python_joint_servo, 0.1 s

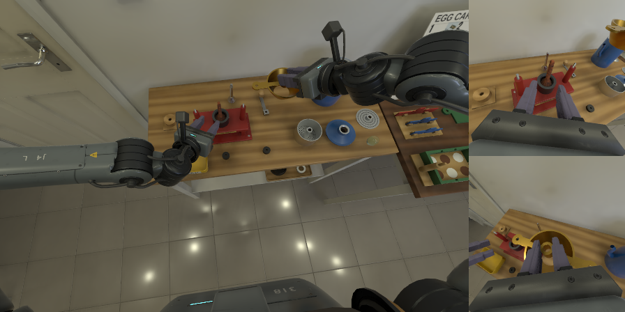R joints 109 66 -103 125 -44 -15 -65, 548 -194 1086, 66 39 -64, 51 -86 0, 23. L joints 99 39 -121 130 -16 -56 -61, 493 36 979, 76 -40 -51, -46 -89 0, 39. Torso joints 465. Base. Camera 211 -7 1490, 31 -4 -95, -13 -99 0
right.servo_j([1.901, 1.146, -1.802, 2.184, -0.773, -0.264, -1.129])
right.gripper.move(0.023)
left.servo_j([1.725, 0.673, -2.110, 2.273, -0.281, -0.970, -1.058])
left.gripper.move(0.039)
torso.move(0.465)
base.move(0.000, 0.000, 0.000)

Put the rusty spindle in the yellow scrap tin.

right.servo_j([1.902, 1.144, -1.801, 2.185, -0.775, -0.266, -1.126])
right.gripper.move(0.000)
left.servo_j([1.714, 0.654, -2.110, 2.259, -0.259, -0.983, -1.071])
